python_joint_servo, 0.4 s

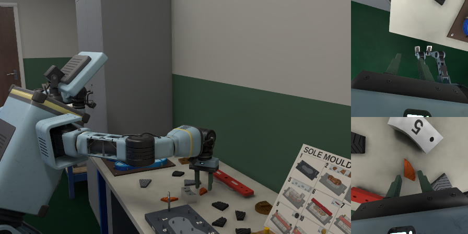R joints 126 75 -98 81 91 -88 -19, 494 -566 16, -1 -1 -100, -41 91 0, 43. L joints 136 62 -85 134 108 -98 -123, 362 250 124, 0 0 -100, -28 -96 0, 44. Torso joints 355. Base. Camera -440 -1464 584, 64 74 -21, 75 -66 -1
right.servo_j([2.206, 1.309, -1.712, 1.414, 1.596, -1.540, -0.325])
right.gripper.move(0.043)
left.servo_j([2.373, 1.088, -1.480, 2.338, 1.887, -1.711, -2.148])
left.gripper.move(0.044)
torso.move(0.355)
base.move(0.000, 0.000, 0.000)

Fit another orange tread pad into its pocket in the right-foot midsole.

right.servo_j([2.193, 1.309, -1.713, 1.414, 1.594, -1.525, -0.325])
